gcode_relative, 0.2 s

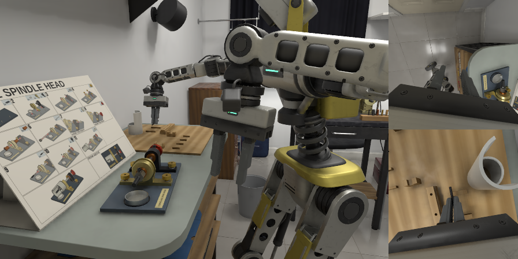R 408 -585 917, 15 31 -94, 90 -43 0, 4. L 352 320 1030, 15 0 -99, 72 -69 11, 37. Base. Camera 503 747 1229, -20 -94 -26, -98 22 -2

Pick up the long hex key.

T1 G91 G1 X0.0 Y0.0 Z15.8 A0.0 B0.0 C0.0 S0.3
